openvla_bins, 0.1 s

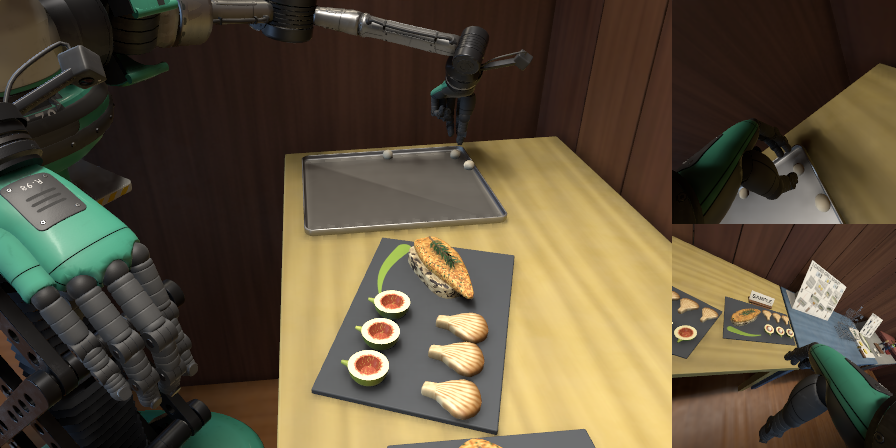R -158 84 413, 4 86 51, 85 24 -47, 96, tips 15 -12 123, 21 106 124, 4 106 125, -13 107 122, -28 104 102. L 251 -187 1156, 4 86 51, 4 51 -86, 30, tips 15 -24 125, 24 -69 126, 6 -69 126, -10 -40 66, -22 -39 60. Base. Camera 504, -4 -86 -51

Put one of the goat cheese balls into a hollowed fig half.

128 128 128 128 128 128 255 128 128 128 128 128 128 128 128 128 128 128 128 128 128 128 128 128 128 128 128 128 80 128 128 128 128 128 128 128 128 128 128 128 128 128 128 128 128 128 128
